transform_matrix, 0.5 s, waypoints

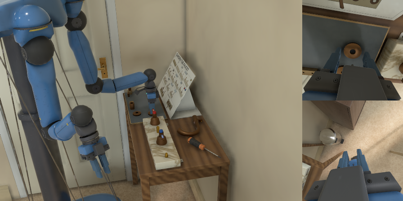R 330 -425 232, 29 -24 -93, -64 -77 0, 24. L 407 381 40, 0 -1 -100, 24 -97 1, 61. Base. Camera 655 -1325 1009, -13 88 -47, 99 12 -6
right matrix: 0.710 -0.642 0.289 0.330 -0.594 -0.767 -0.243 -0.425 0.378 0.001 -0.926 0.232; gripper: 0.024
left matrix: 0.970 0.242 0.003 0.407 0.242 -0.970 -0.005 0.381 0.002 0.006 -1.000 0.040; gripper: 0.061
base: 0.000 0.000 0.000

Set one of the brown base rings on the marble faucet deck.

right matrix: 0.711 -0.642 0.289 0.331 -0.594 -0.767 -0.243 -0.426 0.378 0.001 -0.926 0.232
left matrix: 0.970 0.243 0.001 0.409 0.243 -0.970 0.000 0.380 0.001 0.000 -1.000 0.022
